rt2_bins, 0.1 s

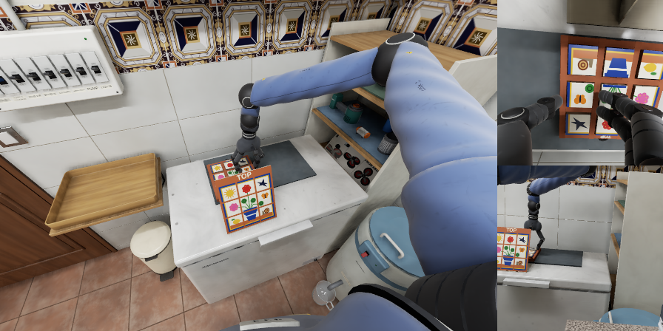R 794 -192 71, 0 5 -100, -9 99 5, 61, tips 0 -42 177, 15 41 178, -15 40 178. Base. Camera 137 -27 762, 68 -18 -72, -25 -97 0

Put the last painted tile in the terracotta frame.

0 127 124 136 127 124 128 154 128 128 128 128 128 128 128 128 128 128 128 128
